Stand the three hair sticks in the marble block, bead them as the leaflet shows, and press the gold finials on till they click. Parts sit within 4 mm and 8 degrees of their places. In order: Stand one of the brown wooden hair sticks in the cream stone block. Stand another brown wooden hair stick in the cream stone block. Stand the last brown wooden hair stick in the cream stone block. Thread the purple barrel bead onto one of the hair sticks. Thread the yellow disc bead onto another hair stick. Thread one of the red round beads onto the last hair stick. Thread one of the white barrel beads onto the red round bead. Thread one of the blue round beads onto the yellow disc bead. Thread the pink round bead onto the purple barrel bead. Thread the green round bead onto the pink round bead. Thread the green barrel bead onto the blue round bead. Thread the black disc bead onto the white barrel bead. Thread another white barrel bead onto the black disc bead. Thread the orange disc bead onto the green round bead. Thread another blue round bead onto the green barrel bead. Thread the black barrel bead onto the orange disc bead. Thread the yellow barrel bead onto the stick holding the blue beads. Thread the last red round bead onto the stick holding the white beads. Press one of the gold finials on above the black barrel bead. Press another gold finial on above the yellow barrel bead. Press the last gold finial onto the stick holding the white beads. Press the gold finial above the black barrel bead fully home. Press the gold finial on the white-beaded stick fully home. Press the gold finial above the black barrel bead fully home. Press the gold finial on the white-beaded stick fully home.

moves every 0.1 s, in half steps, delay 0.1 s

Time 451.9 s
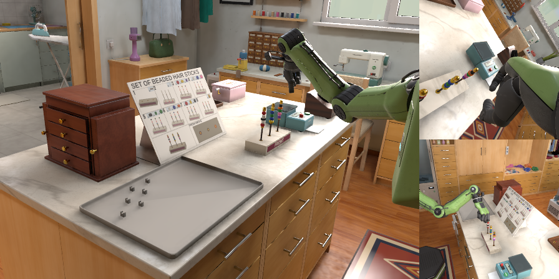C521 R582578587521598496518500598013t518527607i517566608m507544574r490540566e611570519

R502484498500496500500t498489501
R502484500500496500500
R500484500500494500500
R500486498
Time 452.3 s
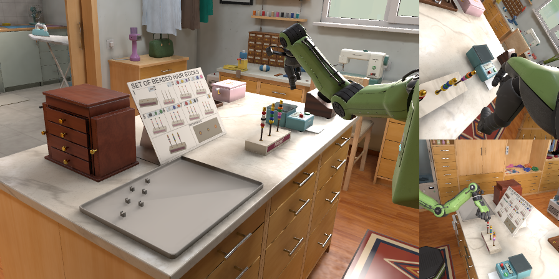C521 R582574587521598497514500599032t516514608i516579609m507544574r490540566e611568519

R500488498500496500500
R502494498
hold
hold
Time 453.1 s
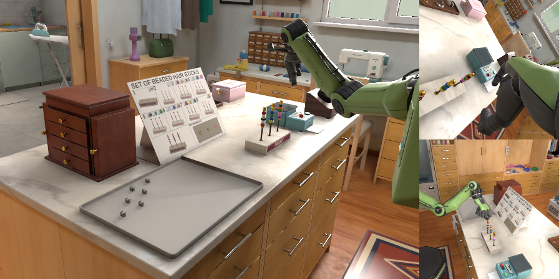C521 R582572587521598497512500599032t515514608i516579609m507544574r490540566e611567520

hold
hold
hold
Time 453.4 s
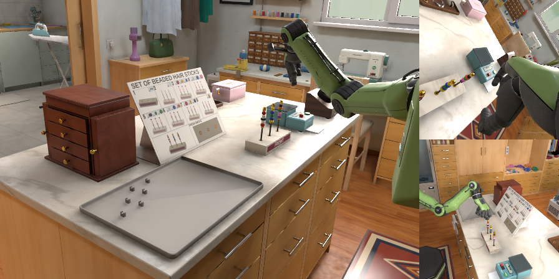C521 R582572587521598497512500599032t515514608i516579609m507544574r490540566e611567520

hold
hold
hold
hold
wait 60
done
